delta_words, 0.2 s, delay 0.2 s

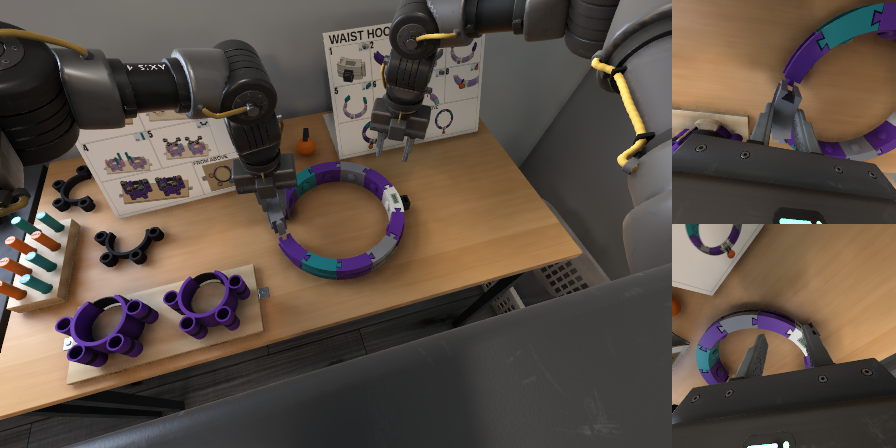R 127 529 518, 0 100 0, 97 0 -25, 48. L -130 547 390, 0 100 0, 99 0 16, 27. Head -16 58. Camera 659, 0 85 53, 100 0 0

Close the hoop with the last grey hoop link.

R right 0 L right 2 down 6 tipaway 0 close 26 E500500
